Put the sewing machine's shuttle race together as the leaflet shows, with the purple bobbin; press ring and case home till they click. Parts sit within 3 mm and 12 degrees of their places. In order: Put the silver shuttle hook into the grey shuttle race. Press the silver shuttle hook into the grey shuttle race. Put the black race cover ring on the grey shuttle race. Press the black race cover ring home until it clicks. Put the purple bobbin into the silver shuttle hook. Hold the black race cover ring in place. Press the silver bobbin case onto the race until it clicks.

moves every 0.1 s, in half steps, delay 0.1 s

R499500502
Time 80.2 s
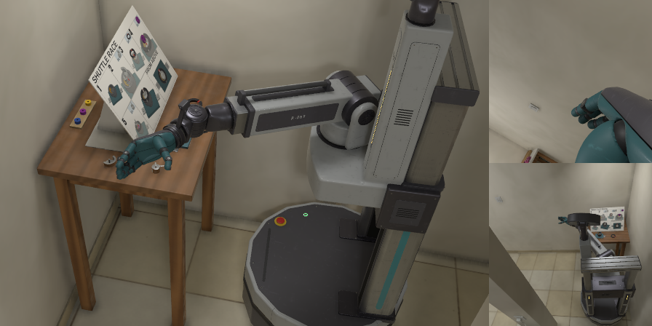C544 R457758514504490401400506496093t515490622i521603619m504605623r487605619l472601598e505769576

Rm500499500
Ri498500500m500485501r500493502l500498501
Ri496500500m500461494r500464501l501481507
Ri495500500m501442477r501442485l504457503
Rm502449466r503439464l509440482
Rm502470470r504461462l509452467
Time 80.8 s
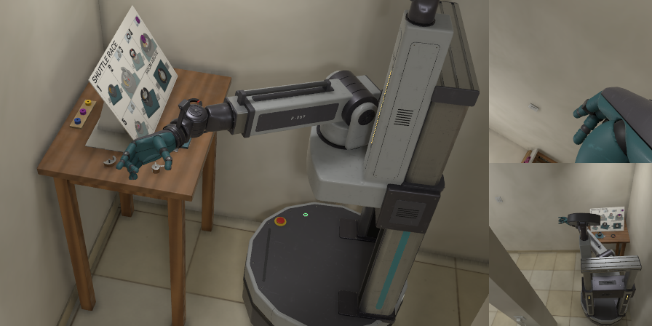C544 R457758514504490401400506496070t515490622i517603619m505547604r488548607l475559602e505769576

Rm501489484r503484472l507474470
Rm501497494l503492484
Rm500499498l502498495
Rr500499498l501500498 B499501498
Rm500500499r500500498 B498505494
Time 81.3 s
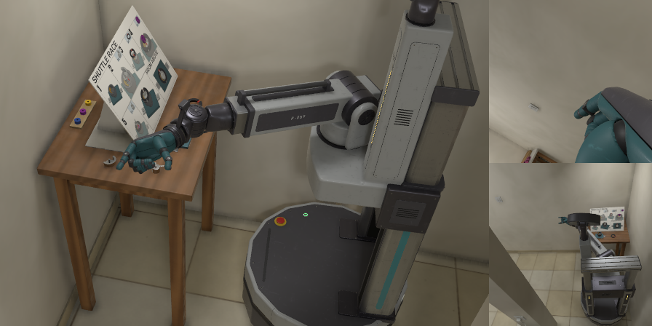C544 R457758515503490401400506496065t515490622i516603619m506536587r491532580l482532572e505769576

Rr500500498 B496511487
B494517480
B492522474
B490527468
B488532461
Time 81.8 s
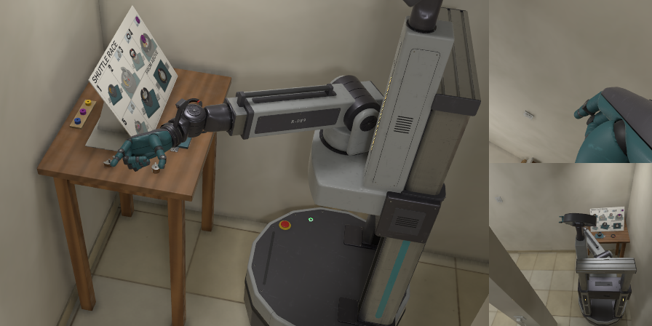C544 R452758516497490401400506503065t515490622i516603619m506536587r491532578l482533571e505769575

B486536456
B485540451
B485545447
B484548443
B482551440
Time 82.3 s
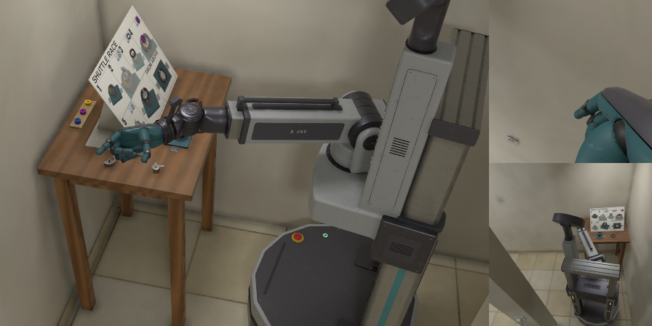C544 R442758523479490403402506520065t515490622i516603619m506536587r491532578l482533571e503769571

B481553436
B482554435
B481556433
B481556433
B481556433
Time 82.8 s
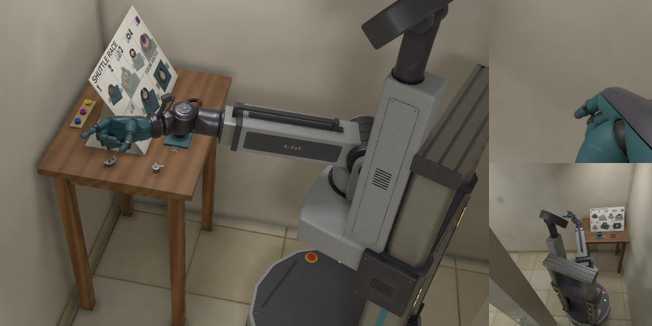C544 R429758535457490410410506543065t515490622i516603619m506536587r491532578l482533571e501769567

B481555435
B481554436
B482552438
B483550441
B484546445
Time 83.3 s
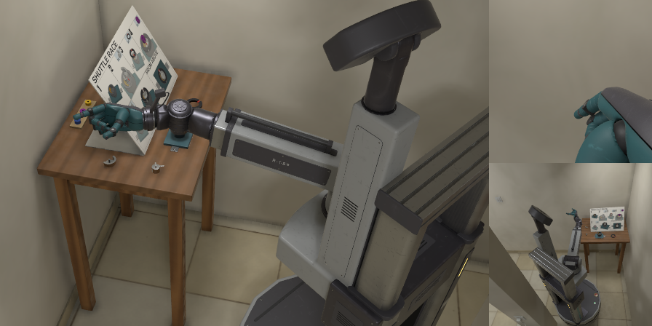C544 R419758550435491424424506564065t515490622i516603619m506536587r491532578l482533571e496769563

B485543448
B486539453
B488534459
B489529465
B491525470
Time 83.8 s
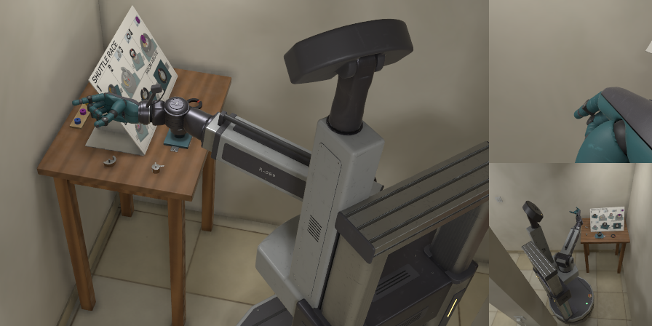C544 R415758561425491435434506575065t515490622i516603619m506536587r491532578l482533571e494769562

B493520476
B495514483
B497508490
hold
hold
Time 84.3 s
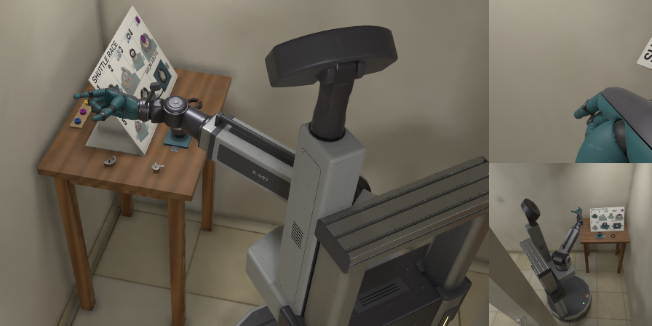C544 R414758566420490440440506580065t515490622i516603619m506536587r491532578l482533571e492769562

hold
hold
R501502504508500494500t500503500i499498501
R503506509516502489500t500506500i499495502
R503510516525504481500t500509500i499492502
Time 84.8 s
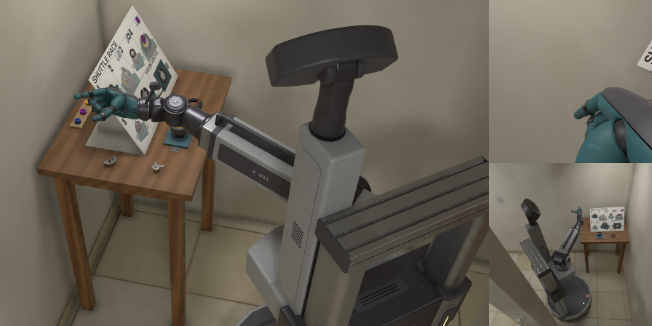C544 R414759566420495440440504580063t515492622i515602619m506536587r491532578l482533571e492768562

R504512518532504475500t500510500i500491503
R504514518537504470500t500509498i500491500
R504514518540506469500t500511491i500491495
R504514518542506470500t500511488i500491490
R503514516541506467500t500509488i501490486
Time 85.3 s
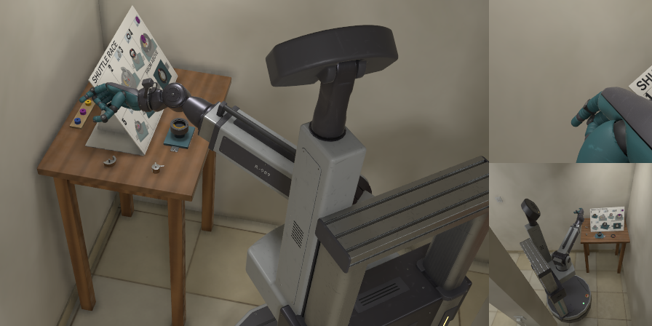C544 R415764571421533448444493582039t515508617i515588619m506536587r491532578l482533571e492760563

R504516514541506467500t500505493i501490489
R504514514541506467500t501506495i501496493
R504516514539508467500t501505497i501497497
R504516514537508464500t500503499i500499499l501500500
R504518514537510464500t501509498i502490497m500499497r500499496l501499497
